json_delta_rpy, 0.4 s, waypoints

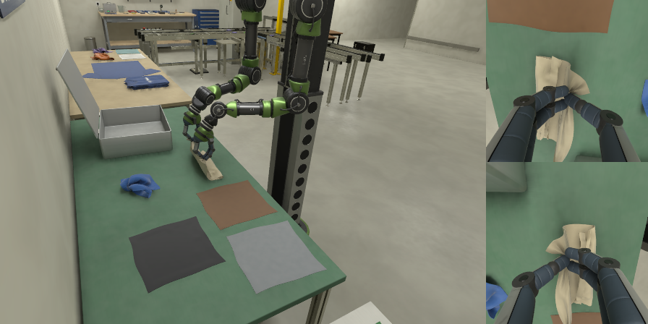R 450 -107 111, 1 0 -100, -100 2 -1, 0, tips 0 -5 143, 12 6 145, -12 6 145. L 465 88 111, 1 0 -100, 100 -2 1, 0, tips 0 5 142, 12 -6 144, -12 -5 144. Base. Camera 907 1238 817, -42 -75 -51, -88 47 4

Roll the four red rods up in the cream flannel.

{"right": {"position": {"x": -41.8, "y": 0.6, "z": 12.6}, "rotation": {"roll": 0.0, "pitch": -1.5, "yaw": -0.2}, "thumb": {"thumb_x": 0.0, "thumb_y": 5.7, "thumb_z": -2.5}, "index": {"index_x": 0.0, "index_y": -4.6, "index_z": -2.1}, "middle": {"middle_x": 0.0, "middle_y": -6.9, "middle_z": -3.0}}, "left": {"position": {"x": -42.8, "y": 0.4, "z": 12.7}, "rotation": {"roll": 0.1, "pitch": -1.3, "yaw": 0.0}, "thumb": {"thumb_x": 0.0, "thumb_y": -4.9, "thumb_z": -2.2}, "index": {"index_x": 0.0, "index_y": 4.5, "index_z": -1.9}, "middle": {"middle_x": 0.0, "middle_y": 4.5, "middle_z": -2.0}}}
